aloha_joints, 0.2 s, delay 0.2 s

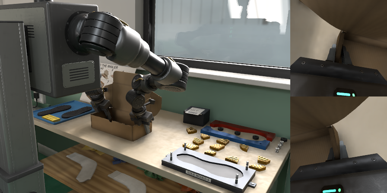R joints 64 8 -99 84 -63 -48 154, 532 -38 820, 43 3 -90, 6 -100 0, 9. L joints 74 34 -117 105 -44 -47 154, 516 237 832, 46 2 -89, 6 -100 1, 18. Torso joints 830. Base. Camera -444 -859 1346, 73 63 -26, 65 -76 1
[1.296, 0.597, -2.045, 1.834, -0.772, -0.813, 2.683, 0.17, 1.120, 0.139, -1.727, 1.468, -1.094, -0.830, 2.690, 0.08, 0.830, 0.000, 0.000, 0.000]

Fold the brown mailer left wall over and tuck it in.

[1.288, 0.592, -2.050, 1.812, -0.770, -0.808, 2.673, 0.07, 1.113, 0.142, -1.745, 1.472, -1.057, -0.863, 2.675, 0.06, 0.829, 0.000, 0.000, 0.000]
